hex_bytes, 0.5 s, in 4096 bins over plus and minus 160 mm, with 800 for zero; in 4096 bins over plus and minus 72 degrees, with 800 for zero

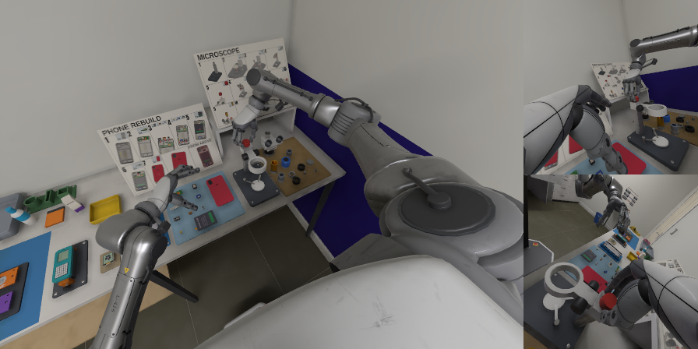R -63 536 623, -1 100 2, -83 1 -56, 30, tips 15 28 134, 26 74 135, 7 74 135, -11 44 71. L -216 519 371, 48 73 48, 9 50 -86, 104, tips 9 10 133, 25 -112 135, 7 -113 135, -11 -113 131. Base. Head -29 50. Camera 741, 0 77 64, 100 0 0

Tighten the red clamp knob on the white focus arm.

80D8077FA802806921D7F8078A07D27F47C27E88007BF7E88008007E57FD8037FA8008008000008008008008008008008008008008008008008008007FE800800
